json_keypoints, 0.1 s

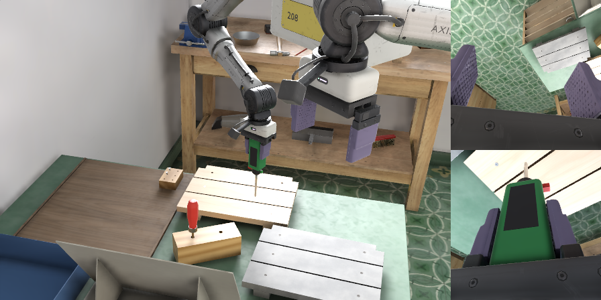R 17 -248 250, -1 0 -100, 25 -97 0, 42. L 461 410 733, 0 0 -100, 0 -100 0, 94. Base. Camera 979 855 1088, -53 -69 -50, -80 60 2
{"right": {"points": [17.6, -248.4, 369.9, 9.1, -218.6, 249.9, 24.9, -278.4, 249.8]}, "left": {"points": [461.2, 409.8, 852.9, 461.2, 352.7, 732.9, 461.2, 466.7, 732.9]}, "base": [0.0, 0.0, 0.000]}

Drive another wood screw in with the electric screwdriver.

{"right": {"points": [35.8, -297.3, 369.3, 28.5, -272.4, 249.3, 41.7, -322.6, 249.4]}, "left": {"points": [461.2, 409.8, 852.8, 461.2, 352.7, 732.8, 461.2, 466.7, 732.8]}, "base": [-0.1, 0.0, 0.000]}
